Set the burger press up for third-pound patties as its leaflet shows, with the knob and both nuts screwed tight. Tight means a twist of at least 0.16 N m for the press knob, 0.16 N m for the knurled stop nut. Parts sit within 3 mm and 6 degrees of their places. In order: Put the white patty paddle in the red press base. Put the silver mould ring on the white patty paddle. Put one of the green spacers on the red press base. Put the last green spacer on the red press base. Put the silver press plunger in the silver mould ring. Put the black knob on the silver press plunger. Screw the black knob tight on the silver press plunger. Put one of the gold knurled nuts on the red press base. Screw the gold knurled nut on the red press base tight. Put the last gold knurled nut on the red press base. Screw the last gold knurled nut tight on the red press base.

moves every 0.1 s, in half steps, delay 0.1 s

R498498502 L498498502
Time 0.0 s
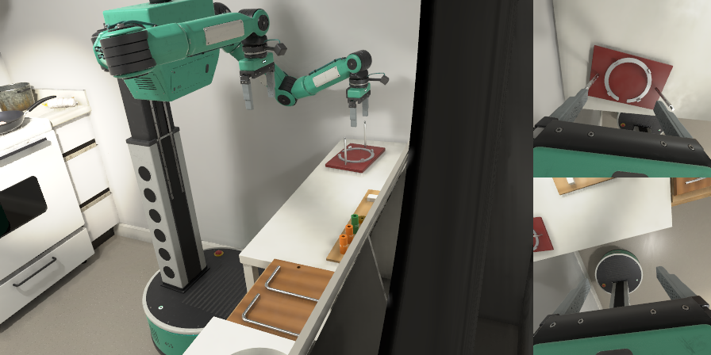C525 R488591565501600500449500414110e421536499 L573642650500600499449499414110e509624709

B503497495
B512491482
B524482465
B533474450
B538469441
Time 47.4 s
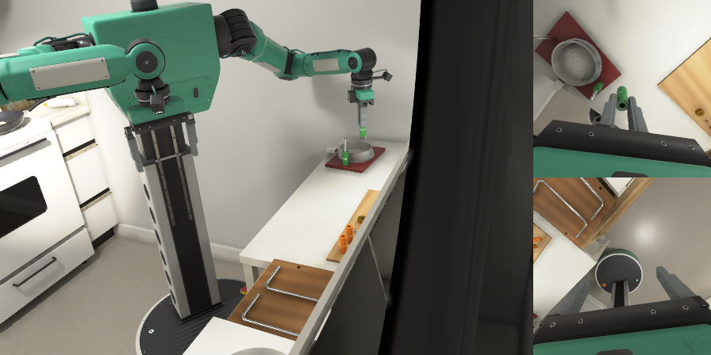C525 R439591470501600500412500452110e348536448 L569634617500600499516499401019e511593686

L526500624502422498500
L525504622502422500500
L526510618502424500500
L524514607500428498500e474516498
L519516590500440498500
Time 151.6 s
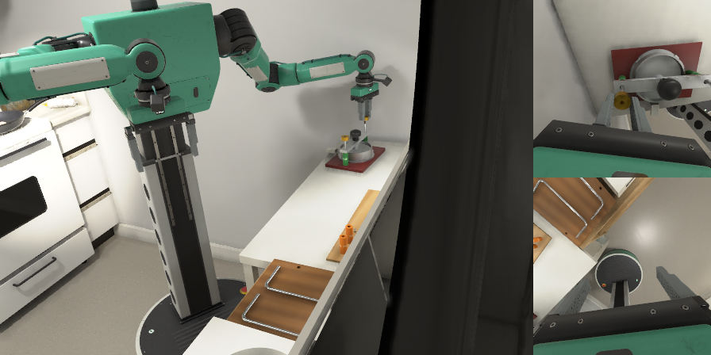C525 R439591470500600500412500452110e348536448 L580647665500600500424500435027e491602688

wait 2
L498500502
L496504501
L496508501
L496508501
L498508502
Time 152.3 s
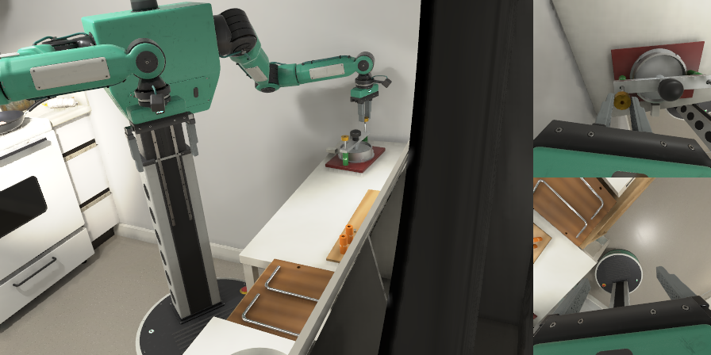C525 R439591471500600500412500452110e348536448 L580649665500600500424500435027e490603688

L498508500
L498508500
hold
hold
hold
L498502500498532500500
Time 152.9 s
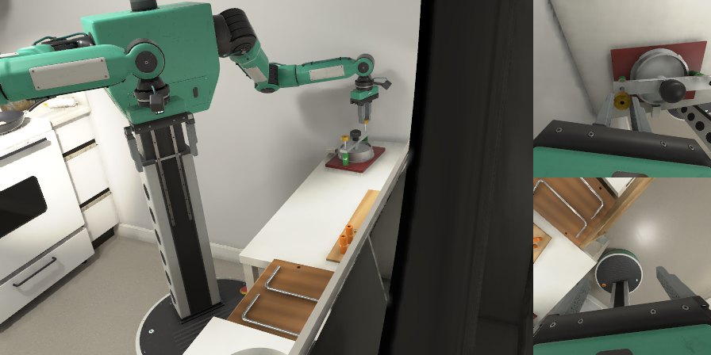C525 R439591470501600500412500452110e348536448 L580650665500600500424500435027e490603687

L498502500498564500500
L498502502500576500500
L498502502500572500514e500498502
L496502501500544500510
L496502499500516500500
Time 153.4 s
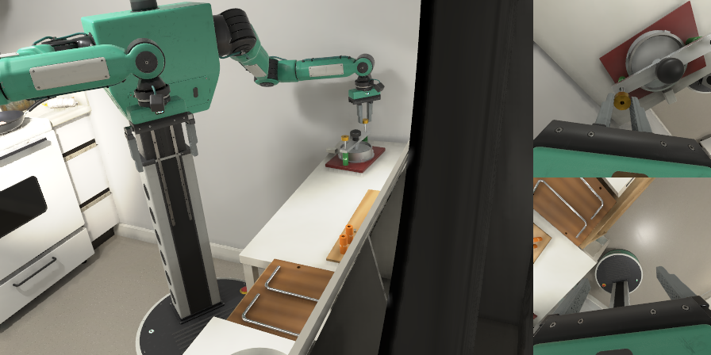C525 R439591471500600500412500452110e348536448 L580650665500600500402500480028e490599690

L498498502
L498498502500492500500
L498498502500452500500e500530482
L498498500500408500500
L498498500500388498500
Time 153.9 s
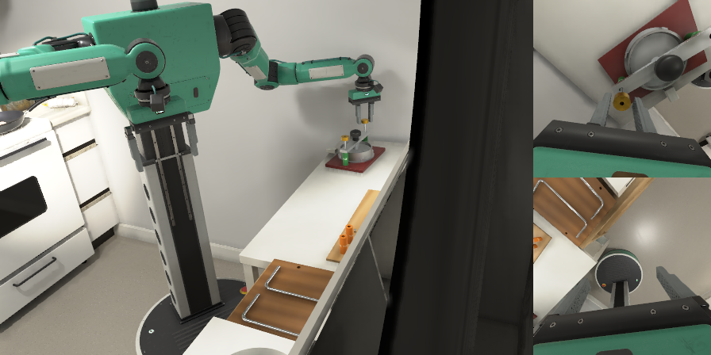C525 R439591471500600500412500452110e348536448 L580651665500600500404500472037e490602688

L498498502500384498500
L498498502500386500500e502532472
L498498500500386500500e504510489
L498496502502384500500e502500498
L498498502500386500500e502498500
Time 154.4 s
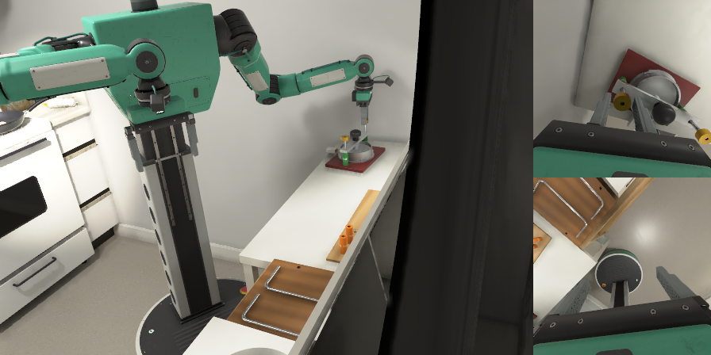C525 R439591470500600500412500452110e348536448 L580651665500600500479500402037e490612680

L498498500500386498500e502498502
L498498500500384498500e500498502
L498498502500384498500e500500500
L498498502500386500500e502498500
L496498499500384500500e502498502
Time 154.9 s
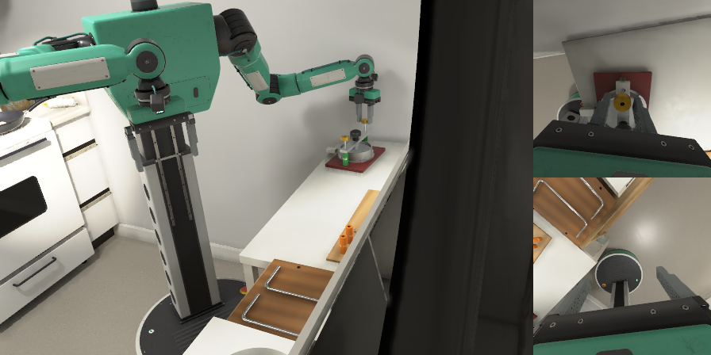C525 R439591471500600500412500452110e348536448 L580651665500600500577500436037e490612680

L498498500500384498500e501504496
L498498502500386498500e499506496
L498498502500384498500e500498502
L498496502500384498500e501512488
L498496500500392498464
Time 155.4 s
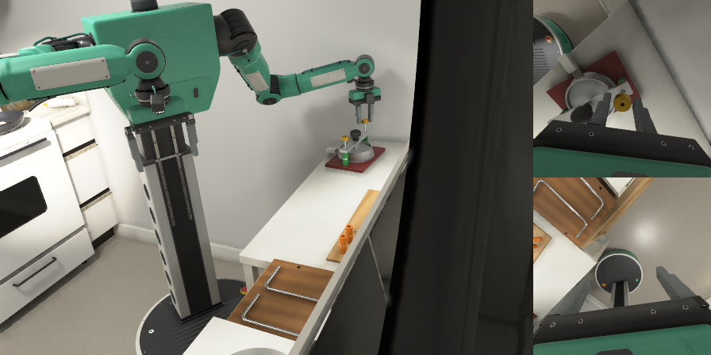C525 R439591470500600500412500452110e348536448 L580651665500600500592500538037e490612680

L496498499500434500500
L498500500500478500500
hold
L498500502500508500500
L498500502500548500500e498474528
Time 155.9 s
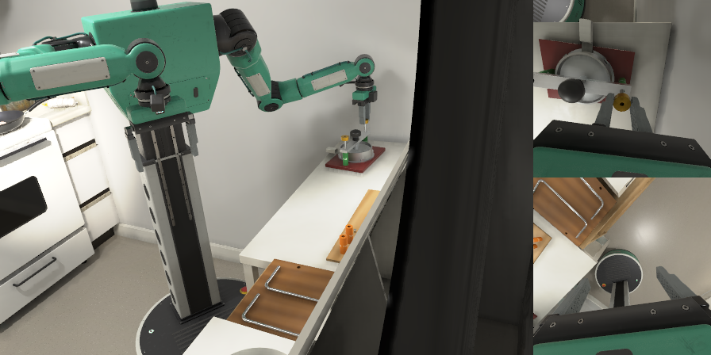C525 R439591470500600500412500452110e348536448 L580651665500600500561500579027e490618675

L498500502500592500500
L498500502500612500500
L498500502500616502500
L496500501500616502500e503440544
L496500501500616502500
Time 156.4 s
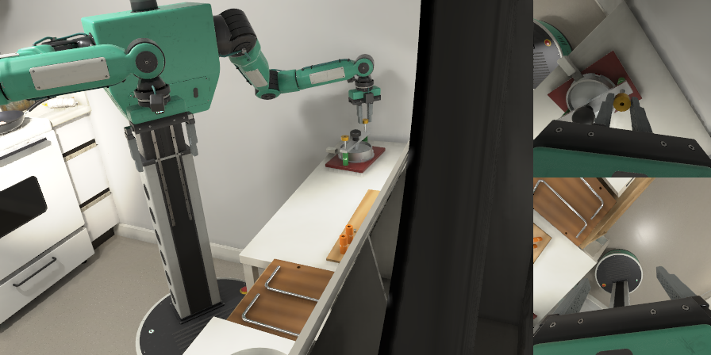C525 R439591471500600500412500452110e348536448 L580651665500600500597500524027e490607685

L496500501500616502500e506466522
L496500501500616502500e503488507
L496500501500616502500e503494503
L496500501502614502500e503504497
L496500501502616502500e501506496
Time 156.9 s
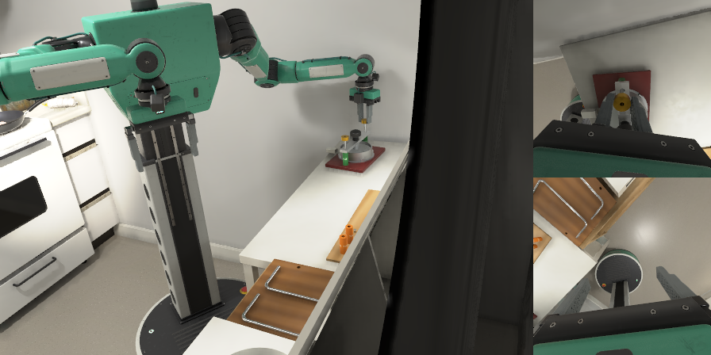C525 R439591470500600500412500452110e348536448 L580651665501600499557499418027e490599690

L496500501502616502500e502498500
L496500501502616502500e502502498
L496500501500616502500e502496502
L495500503500614502500e501494504
L495500503502616500500e500502498
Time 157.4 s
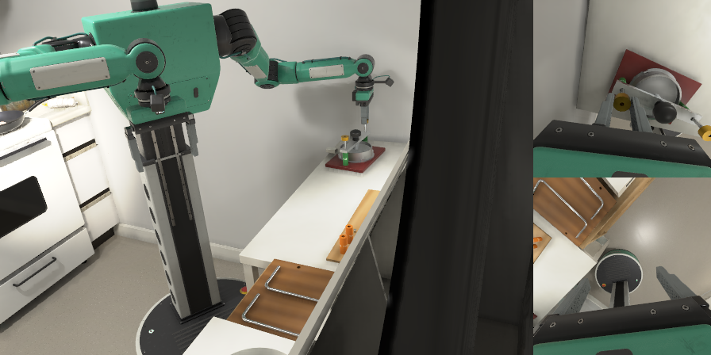C525 R439591471500600500412500452110e348536448 L580651665500600499453500412027e490599690

L495500503502616500500e499506496
L495500503500606502500e502500500
L495500503500566500500
L495500503502524500500
hold
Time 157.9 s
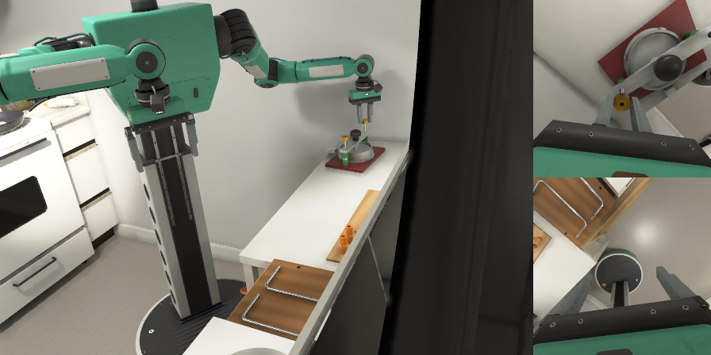C525 R439591470500600500412500452110e348537448 L580651665501600499401500483027e490599690

hold
L495500503500498500515
L495500503500498500509
hold
hold
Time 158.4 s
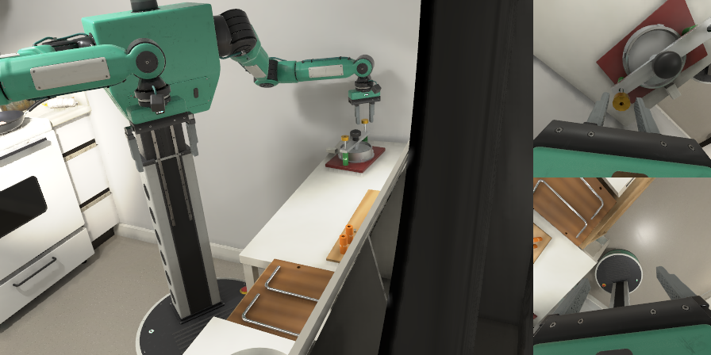C525 R439591471500600500412500452110e348536448 L580651665501600499401500487036e490598691

L498496500500474500500
L498496500500428500500
L500498500500396500500e498554463
L498498502500386500500
L498498502502386500500
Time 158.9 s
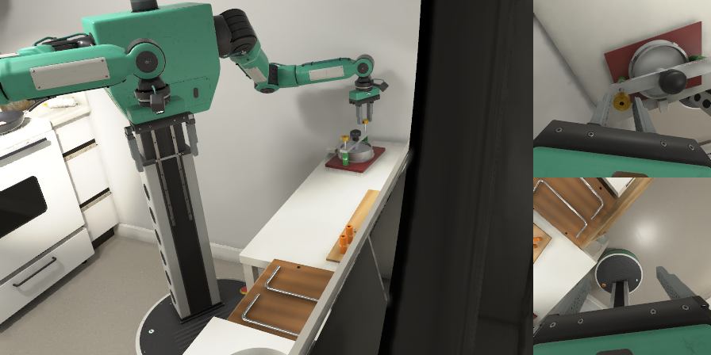C525 R439591471500600500412500452110e348536448 L580651665500600499417500444036e490605686

L498498502502384498500e502532472
L498500500500384498500e500508492
L498498502500384498500e502502498
L498498502500384500500e503504497
L498498500500386500500e502502498
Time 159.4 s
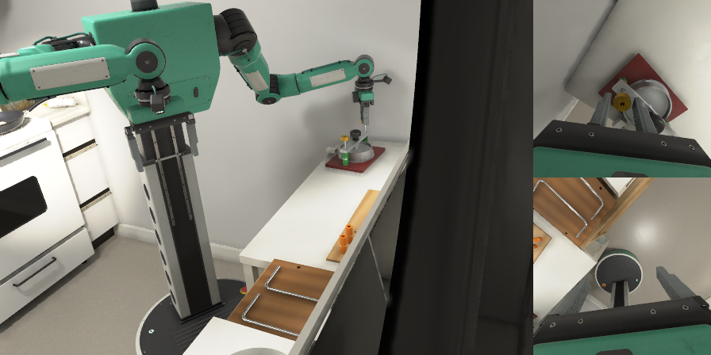C525 R439591471500600500412500452110e348536448 L580651665500600500512500401036e490612680

L498496500500386498500e502496502
L496498501500384498500e500498502
L496498501498384498500e500500500
L498498502498384498500e502500500
L498498500500384500500e503502497
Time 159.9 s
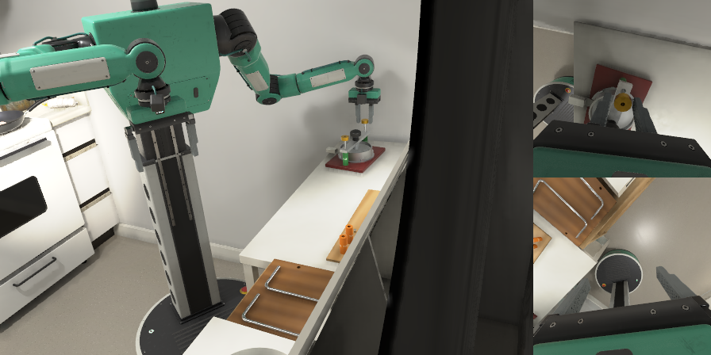C525 R439591470500600500412500452110e348536448 L580651665500600500589500454036e489612680

L498498500500386500500e503502497
L498498500500386498500e502498502
L498498502500386498500e501514488
L498496502500412498464
L498498502500458500500
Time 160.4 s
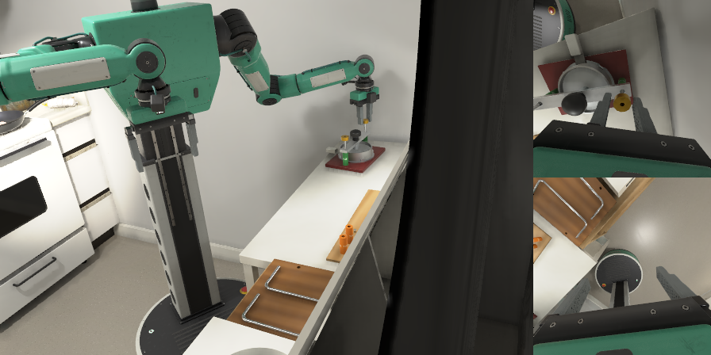C525 R439591471500600500412500452110e348536448 L580651665500600500581500558036e490614679

hold
hold
L498498502500526500500
L498498502500572500500e498462536
L498498502500604500500
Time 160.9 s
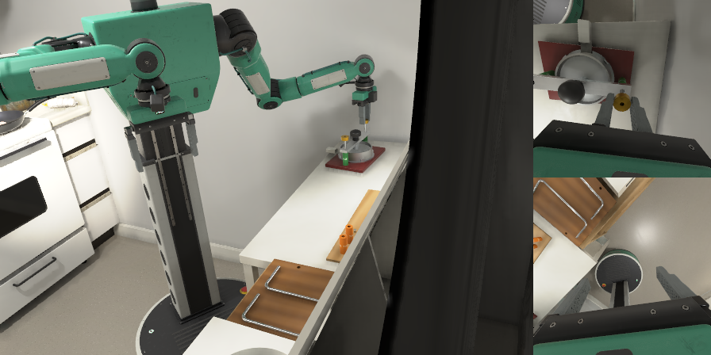C525 R439591470500600500412500452110e348536448 L580651665500600500563500578027e490615677

L498498502500614502500
L496500501500616502500
L496500501500618500500e506440540
L496500501500616502500e505462524
L496500501502614502500e503488507
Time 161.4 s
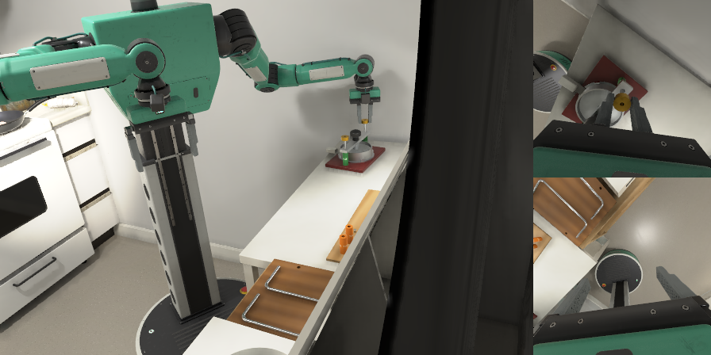C525 R439591471500600500412500452110e348536448 L580651665500600500600500491027e490601689

L496500501500616500500e502498500
L496500501500616502500e500504498
L496498501502614502500e504496501
L496500501500616502500e502494502
L496500501500616502500e502502498
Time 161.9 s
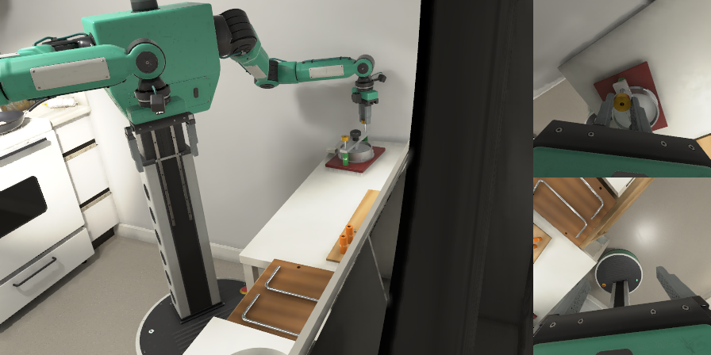C525 R439591470500600500412500452110e348536448 L580651665501600500528500404027e490599690

L496500501502616500500e500504498
L496500501502614500500e500500500
L495500503502616502500e501504496
L495500503502616502500e501506496
L495498503500614500500e502496502
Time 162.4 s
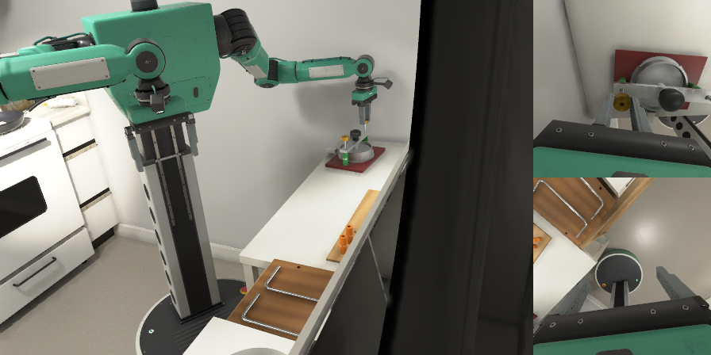C525 R439591470500600500412500452110e348536448 L580651665500600500427500432027e490599690

L495498503500590500500
L495498503502542500500
hold
L495498503500500500500
hold
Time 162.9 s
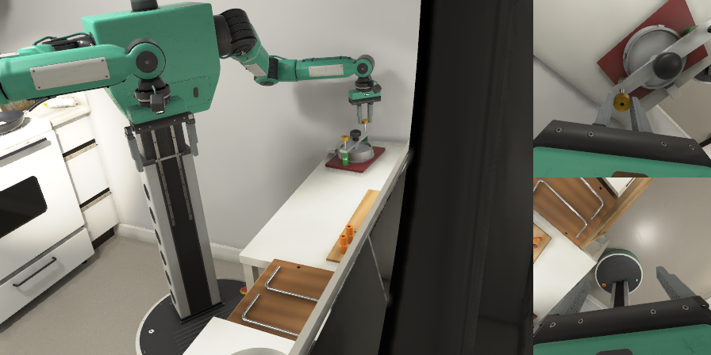C525 R439591471500600500412500452110e348536448 L580651665501600499401501487027e490597691

hold
L498498502500500500500
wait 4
L498498502
hold
hold
L498498502500500500515
L498498502500500500509
hold
hold
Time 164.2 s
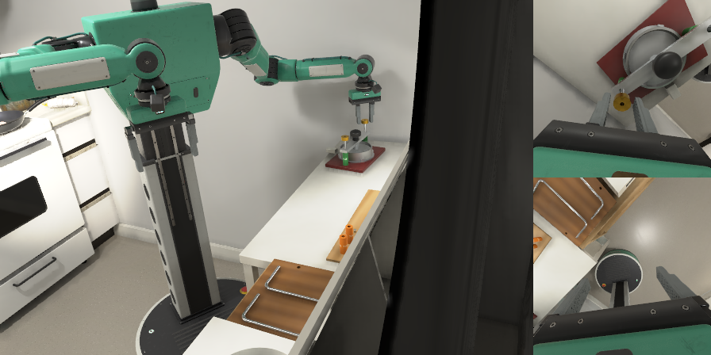C525 R439591471500600500412500452110e348536448 L580651665500600499401500487036e490597691

L498498500500488500500
L496498501500446500500
L496498501500406500500
L498498502500388498500
L498498502502386498500
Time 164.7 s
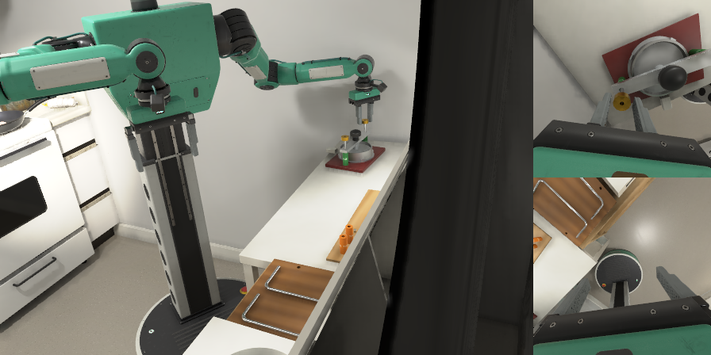C525 R439591471500600500412500452110e348536448 L580651665500600499413500451036e490602688

L498498500500384500500
L498498500500384500500e504534470
L498498502500386500500e503514488
L498498502500386500500e503504497
L498498502500386498500e502500500
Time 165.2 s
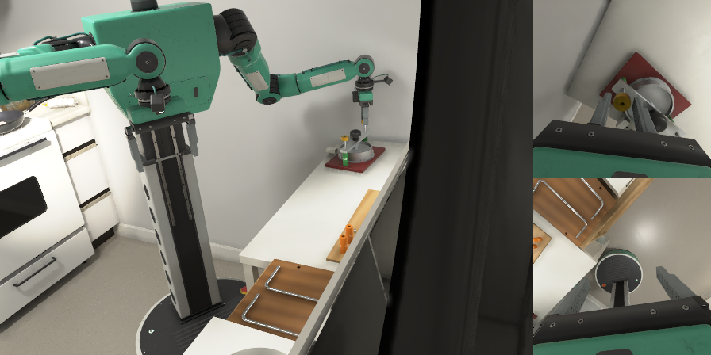C525 R439591470500600500412500452110e348536448 L580651665500600500503500400036e490612680

L498498500500384498500e500500498
L496498499500384500500e500500498
L496498501500386500500e502498502
L498498502500386498500e501496504
L498498500500384498500e501504496
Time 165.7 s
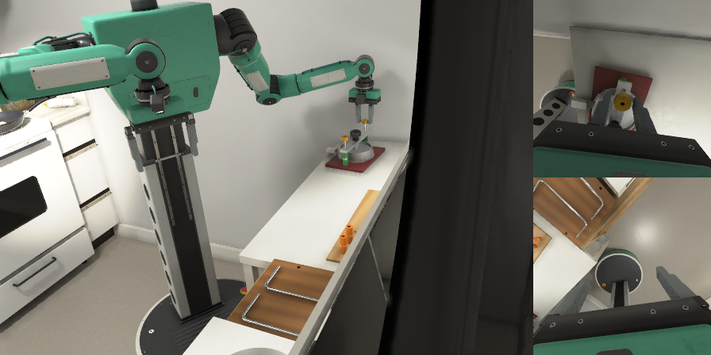C525 R439591470500600500412500452110e348536448 L580651665500600500590500456036e490612680

L498496500500386498500e501506494
L498498502500384498500e500500500
L498498502500384498500e501516486
L498498502500396500464
L498498500500438500500
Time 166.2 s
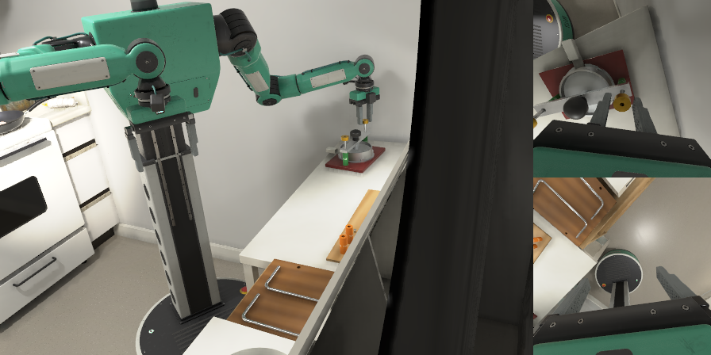C525 R439591471500600500412500452110e348536448 L580651665500600500580500560036e490614678

L498498500500478500500
hold
L498498502500512498500
L498498502500554500500e496470530
L498498502500596500500
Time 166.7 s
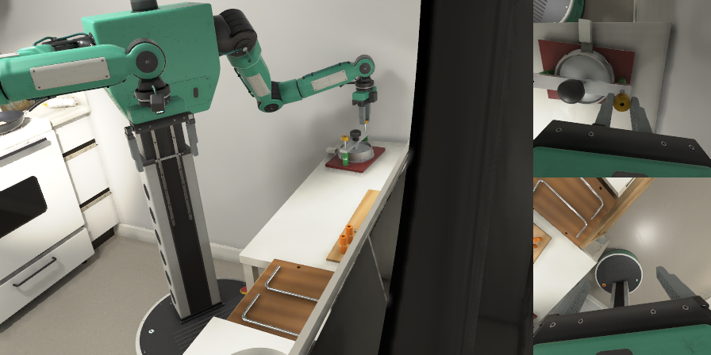C525 R439591471500600500412500452110e348536448 L580651665500600500563500577027e490618675

L498498502500614500500
L498498502500614500500
L498498502500616500500e503440544
L496498501500616502500
L496498501500614502500e504468521
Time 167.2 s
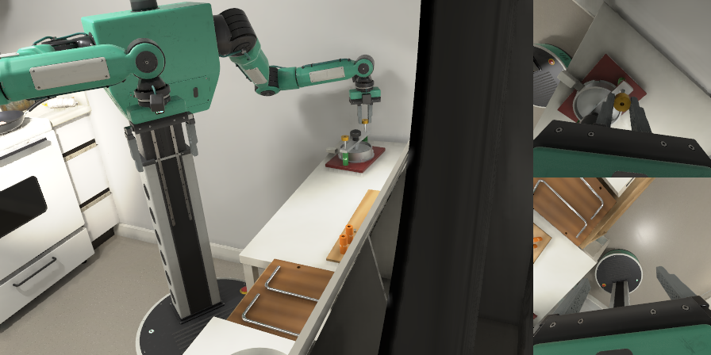C525 R439591471500600500412500452110e348536448 L580651665500600500599500488025e490604687

L496498501500614502500e503492507
L496498501500614502500e503496503
L496498501500616502500e502502498
L496498501502614502500e504496501
L496498501502616502500e503492503
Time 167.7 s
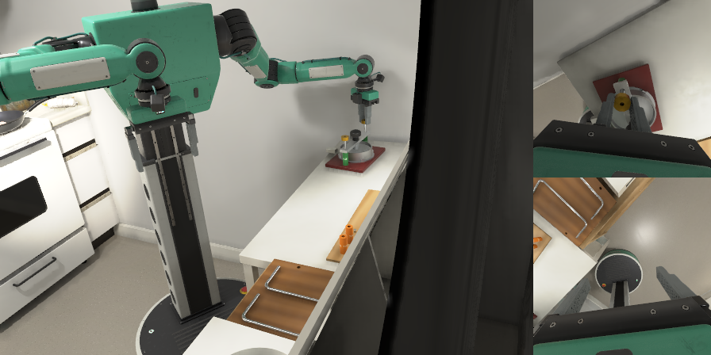C525 R439591470500600500412500452110e348536448 L580651665501600500536499407025e490599690

L496498501502616502500e502500498
L496498501502614502500e502504498
L496498501502614502500e504498501
L496498501502616502500e502502498
L496498501502616500500e503504497
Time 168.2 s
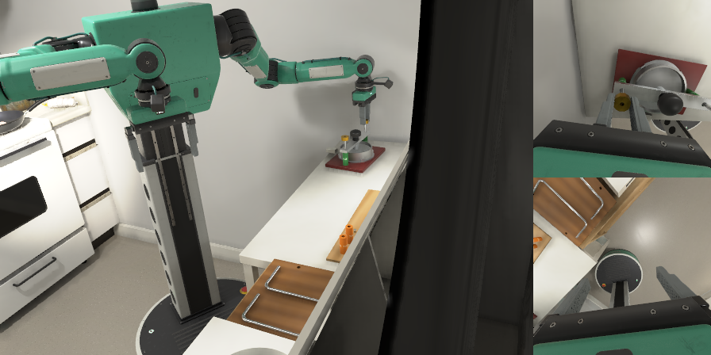C525 R439591471500600500412500452110e348536448 L580651665501600500434500425025e490599690

L496498501500602500500e502498500
L496498501500562502500
hold
hold
L496498501500500500514
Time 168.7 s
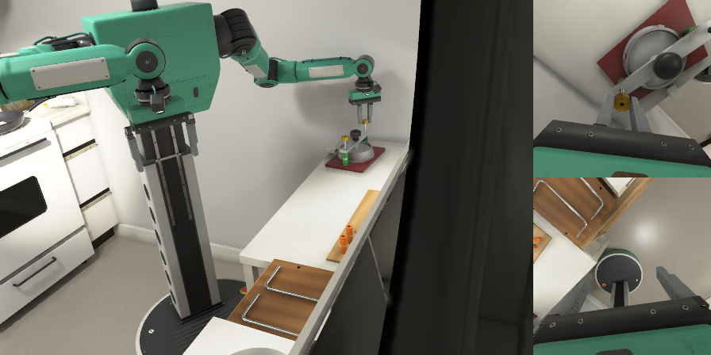C525 R439591471500600500412500452110e348536448 L580651665501600499401501487025e490599690

L496498501500500500511
L498498502
L500498502502470500500
L498498500500422500500
L498498500500394500500e498556463
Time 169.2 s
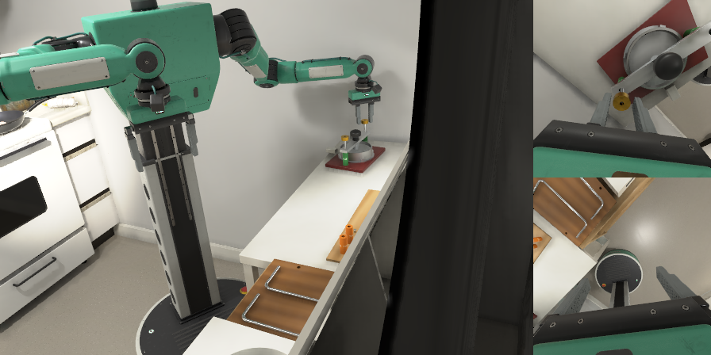C525 R439591471500600500412500452110e348536448 L580651665501600500401500484036e490600690

L498498502500386500500
L498498502500384498500
L498498502500384498500e502532472
L498498500500384500500e503504495
L498496502500386500500e504498499
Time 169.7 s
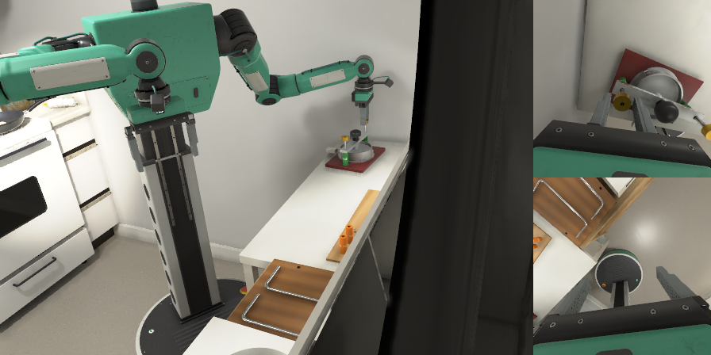C525 R439591470500600500412500452110e348536448 L580651665501600500471500404036e489613680

L498498502500386500500e502502498
L498498500500386500500e502502498
L498498500500384498500e502498502
L498498502500384498500e499496504
L496498501500386500500e500500500
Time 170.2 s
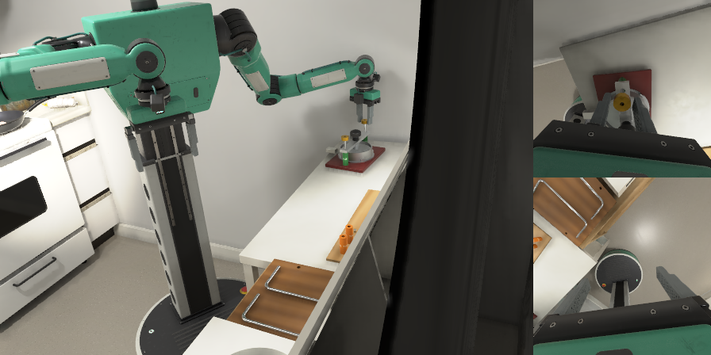C525 R439591471500600500412500452110e348536448 L580651665500600500571500430036e490613680

L498496500500386500500e500500498
L498498500500386498500e500498500
L498498502500386498500e498504498
L496498501500384498500e500504498
L498498500500384498464e501518484
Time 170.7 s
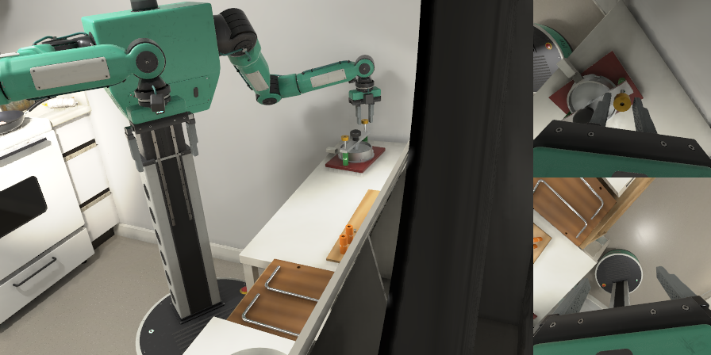C525 R439591471500600500412500452110e348536448 L580651665500600500598500520036e490613680

L498498502500414500500
L498498502500462500500
hold
hold
L498498502500532500500
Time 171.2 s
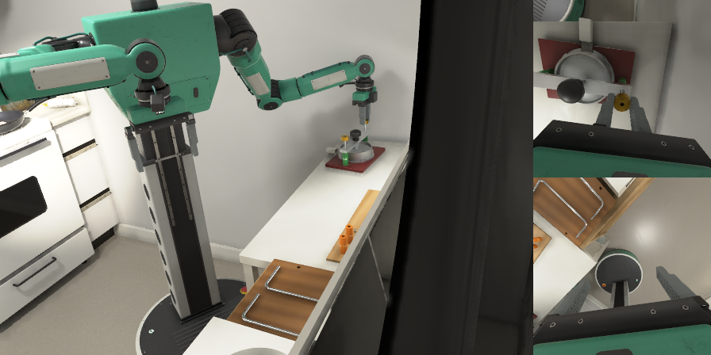C525 R439591470500600500412500452110e348536448 L580651665500600500561500579025e490617676

L498498502500578500500
L498498502500606500500e498446549
L498498502500614500500
L496498501500616500500
L496498501500616502500
